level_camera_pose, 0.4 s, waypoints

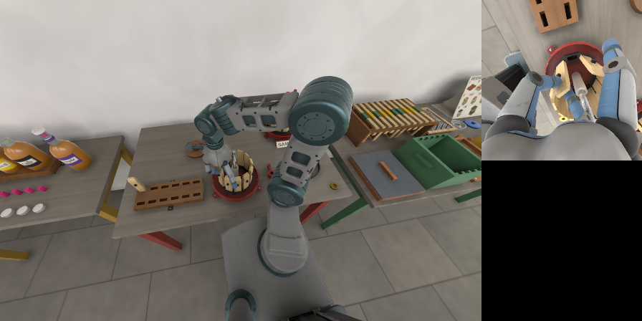R -87 567 366, 0 100 0, 77 0 64, 6, tips 0 -13 157, 98 0 156, 0 12 157, -97 0 156. Base. Head -12 54. Camera 760, 0 81 59, 100 0 0
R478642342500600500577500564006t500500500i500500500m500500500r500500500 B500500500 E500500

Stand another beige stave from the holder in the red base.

R479646342501600501577499564000t500514493m500479487
